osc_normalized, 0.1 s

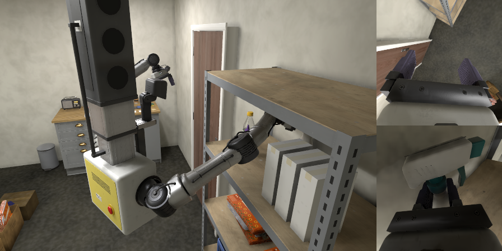R 710 -508 211, 31 -94 -17, -95 -31 -1, 32. L 509 277 308, 20 -36 -91, -94 20 -29, 94. Base. Camera -424 -834 631, 66 65 -37, 70 -71 -1

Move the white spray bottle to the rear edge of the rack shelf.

[0.003, -0.019, -0.027, 0.000, 0.000, 0.000, 1.00, 0.000, 0.000, 0.000, 0.000, 0.000, 0.000, -1.00, 0.000, 0.000, 0.000]
